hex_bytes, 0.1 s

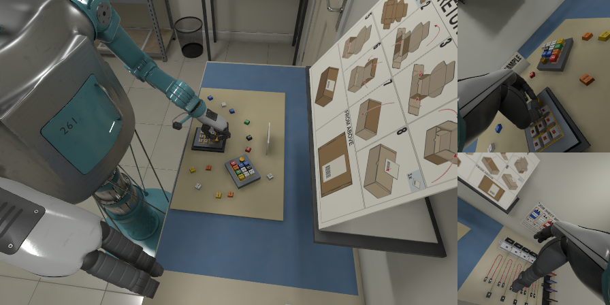R -142 289 69, 0 100 0, 95 0 -32, 96, tips 15 -12 123, 21 106 124, 4 106 125. L -65 781 588, 0 100 0, -99 0 13, 0, tips 18 -37 105, 19 -55 107, 6 -43 74. Base. Camera 818, -3 83 56, 100 3 0

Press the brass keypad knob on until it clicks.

80080080080080080000080080080080080080080080080080080382A800800800FFF800800800800800800800800800800800800
